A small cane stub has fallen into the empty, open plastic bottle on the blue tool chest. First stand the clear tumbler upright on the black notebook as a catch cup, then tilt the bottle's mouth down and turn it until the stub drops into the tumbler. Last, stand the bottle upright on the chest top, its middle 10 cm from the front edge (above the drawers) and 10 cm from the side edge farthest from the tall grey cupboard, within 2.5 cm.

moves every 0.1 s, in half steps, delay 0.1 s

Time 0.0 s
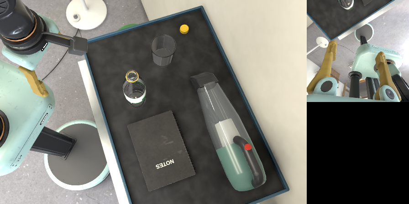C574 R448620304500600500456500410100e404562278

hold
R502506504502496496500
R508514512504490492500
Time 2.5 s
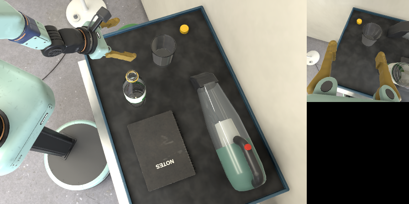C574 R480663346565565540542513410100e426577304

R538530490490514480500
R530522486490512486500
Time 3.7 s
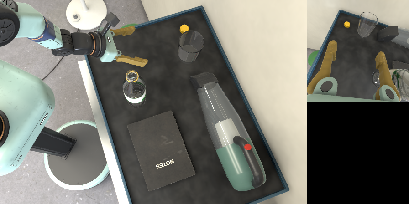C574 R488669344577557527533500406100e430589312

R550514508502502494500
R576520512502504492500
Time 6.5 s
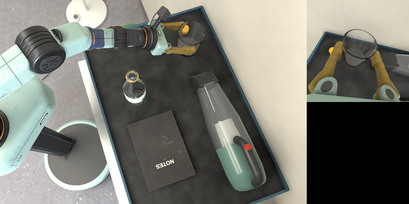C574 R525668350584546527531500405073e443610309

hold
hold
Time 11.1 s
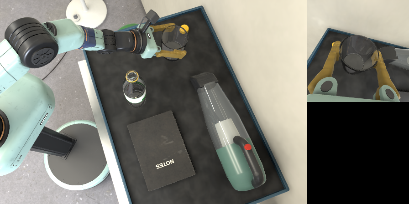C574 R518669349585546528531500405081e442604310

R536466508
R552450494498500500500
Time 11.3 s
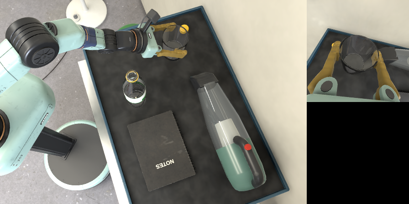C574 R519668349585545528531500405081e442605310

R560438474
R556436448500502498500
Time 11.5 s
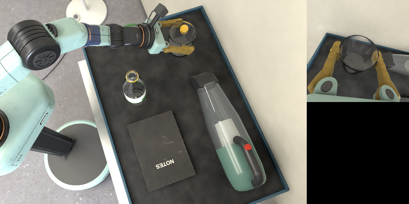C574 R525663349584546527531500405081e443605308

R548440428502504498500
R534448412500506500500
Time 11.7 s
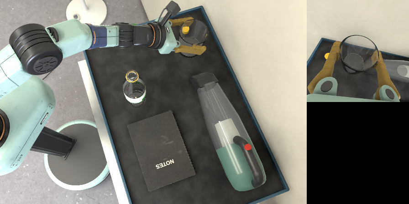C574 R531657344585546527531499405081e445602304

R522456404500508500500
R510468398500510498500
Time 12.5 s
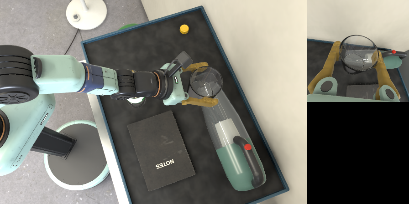C574 R534647305587546517519500402081e445585285

R446542416500516500500
R446548418500518500500
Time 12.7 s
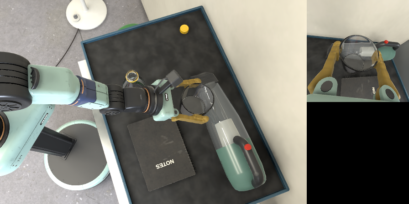C574 R528650295588545512514500401081e444584282

R450554420500518500500
R456562430498516500500
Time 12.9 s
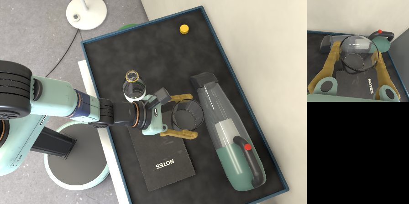C574 R523655286589545507508500400081e445584279

R462568442498514500500
R474566460500512500500
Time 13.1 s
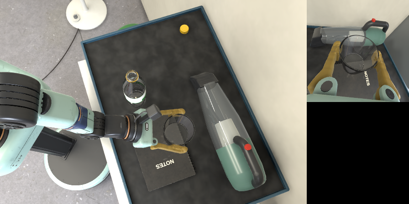C574 R517662276589545501501500400081e447588276

R484560478
R490548490500504502500
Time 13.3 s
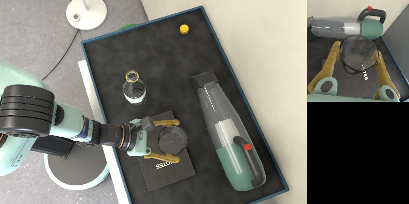C574 R514670271590544497497500400081e450594274

R494532496500502502519
R496516498
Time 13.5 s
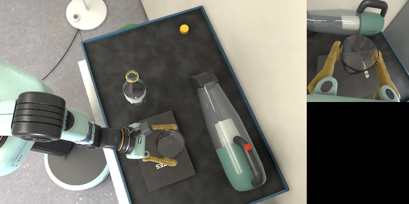C574 R513675270589545496495500400081e453599273

R498504500
R498500500
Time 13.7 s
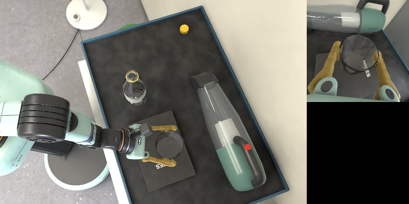C574 R513677270589545496495500400081e453600273

hold
hold
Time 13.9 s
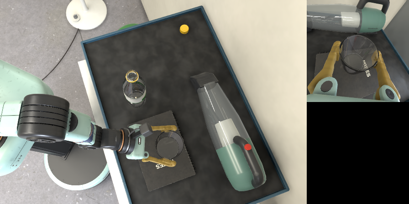C574 R513677270589545496495500400081e453600273

hold
hold
hold
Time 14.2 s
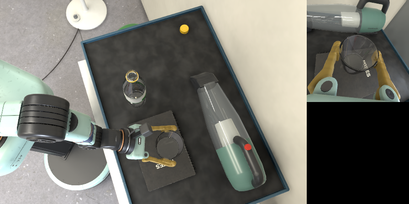C574 R513677270589545496495500400081e453600273

hold
hold
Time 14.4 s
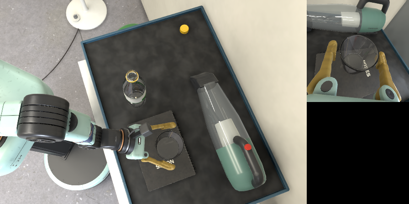C574 R513677270589545496495500400100e453600273

hold
R480490502
R458478504500496500500
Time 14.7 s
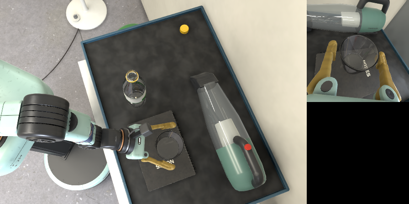C574 R513677270589545496495500400100e453600273

R440466510500486498500
R432458516500478496500
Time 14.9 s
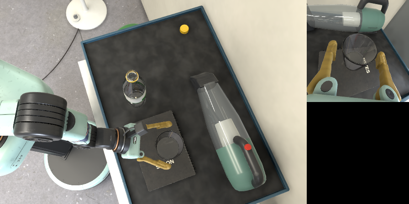C574 R510676270589545496495500400100e452598273

R440460522500472496500
R452464524500468494500
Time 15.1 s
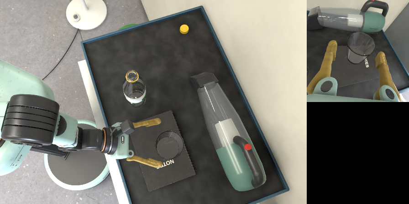C574 R501671272590544503504500400100e450594270

R464470526502464494500
R468474530502464494500
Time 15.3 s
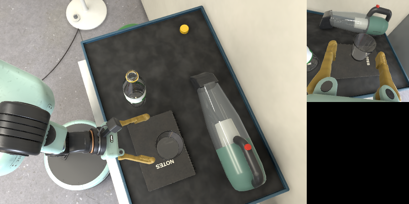C574 R495667275589543513515499401100e448591266

R470474534502464496500
R470472536502464496500
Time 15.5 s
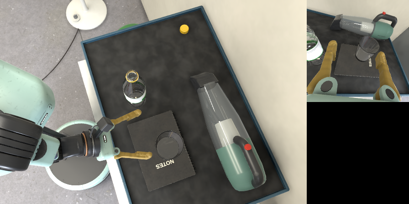C574 R492664278588541525528499404100e446589261

R470474542502462496500
R470476550502462496500
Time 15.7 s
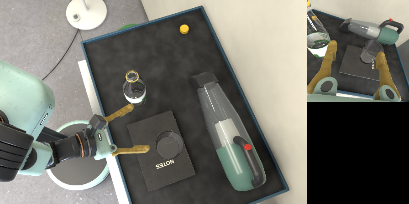C574 R489661282584540536540499408100e443586259

R474476558502464498500
R480476564502464498500
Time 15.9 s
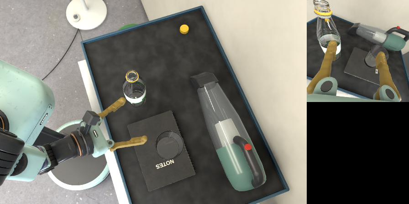C574 R486658287579539548552499415100e442585258

R486478566502466498500
R490482562502472500500
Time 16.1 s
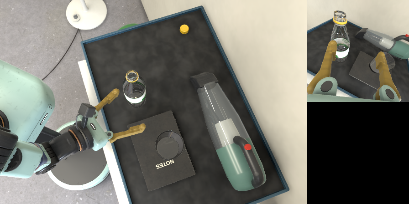C574 R483656293572538557562499422100e441582260

R492484554502478500500
R496488542500482500500
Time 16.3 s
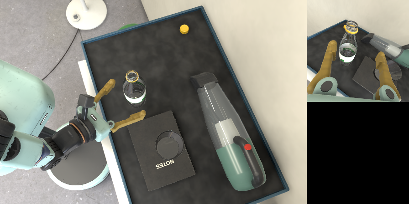C574 R482654300566538565570500429100e440581263

R498494524500488500500
hold
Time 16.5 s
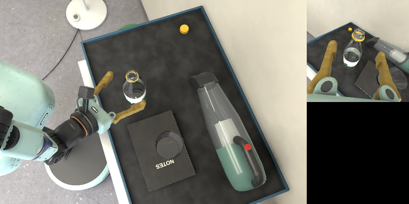C574 R482652305562538569575500434100e440579266

hold
hold
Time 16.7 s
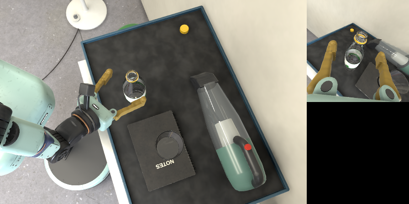C574 R482652306560538570576500435100e440579266

hold
R504516506500498498500
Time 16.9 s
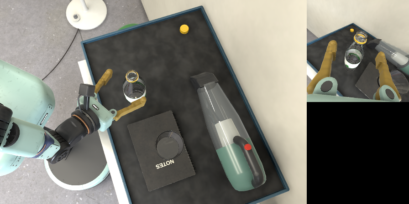C574 R482652306560538570576500435100e440579266

R510536514
R516554522502496500500
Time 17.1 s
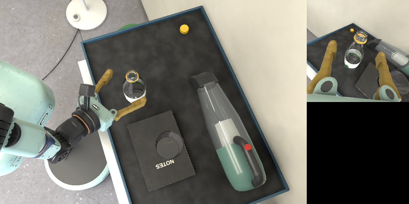C574 R482653307560538571576499436100e441581266

R518562526502494500500
R516558522500494500500
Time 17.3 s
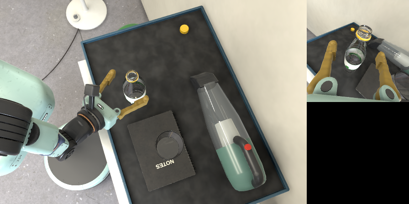C574 R484659309559537572577500437100e446587267

R512550518
R508538514498498502500
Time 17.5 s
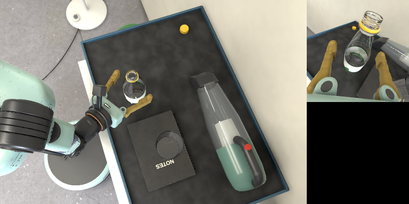C574 R486666312557536574579500439100e450593268

R506526510
R504514504
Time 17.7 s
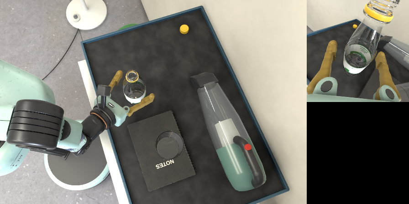C574 R487669313557536574579500439100e452598270

R502504500500500500500
hold
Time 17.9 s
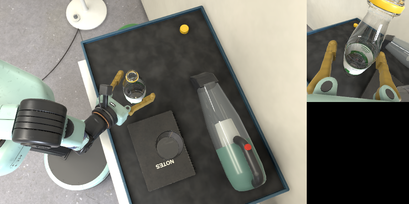C574 R487672314556537574580500440100e453599271

R498500500500500500460
R498500500500500500460
